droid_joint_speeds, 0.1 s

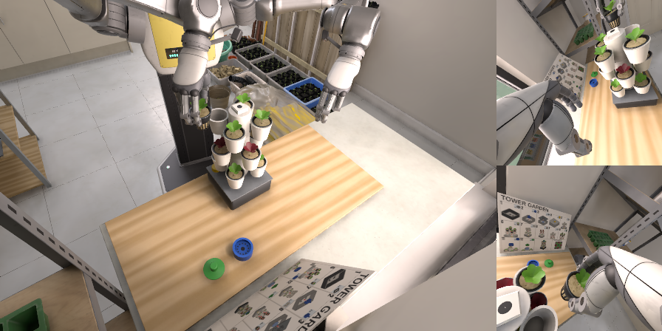R joints 121 48 -97 125 88 -91 136, 566 -69 374, 1 0 -100, 79 -62 1, 39, tips 14 21 134, 26 78 136, 7 75 135, -11 46 60. L joints 66 84 -52 118 98 -58 3, 604 297 318, 0 0 -100, -67 74 0, 68, tips 12 -9 134, 25 -93 135, 7 -93 135, -11 -44 71. Torso joints 699. Camera 1094 -166 795, -59 27 -76, 38 92 3

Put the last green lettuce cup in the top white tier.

[0.23, -0.32, 0.25, -0.07, 0.41, -0.15, 0.24, 0.77, 0.000, 0.000, 0.000, 0.000, 0.000, 0.000, 0.000, 0.000, 0.000, 0.000, 0.000, 0.000, 0.00, 0.00, 0.00, 0.00, 0.00, 0.00, 0.00, 0.35, 0.000, 0.000, 0.000, 0.000, 0.000, 0.000, 0.000, 0.000, 0.000, 0.000, 0.000, 0.000, -0.001]
